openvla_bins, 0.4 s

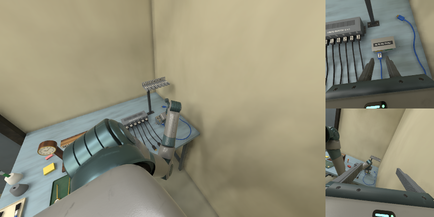R 438 88 208, -55 -48 68, 80 -55 25, 128. L 10 102 880, -24 43 87, 85 -34 40, 42. Camera 728, 0 -76 -65

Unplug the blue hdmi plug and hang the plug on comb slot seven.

128 128 128 128 128 128 255 121 138 153 128 128 128 72
